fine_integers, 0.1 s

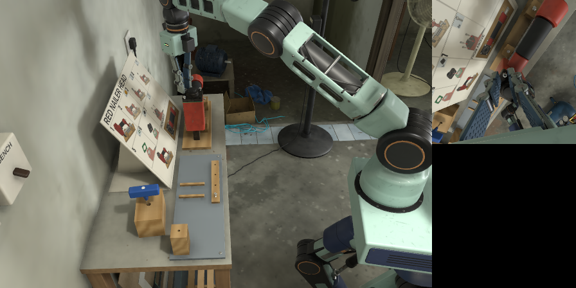R 606 -312 216, 0 0 -100, -53 -85 0, 18. Base. Camera 293 633 783, 17 -75 -64, -98 -19 -4
60584,-31242,21577,30173,-8693,-32,1772,0,0,0

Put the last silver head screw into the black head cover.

60051,-30118,23936,30168,-8693,-7,2371,0,-11,-3
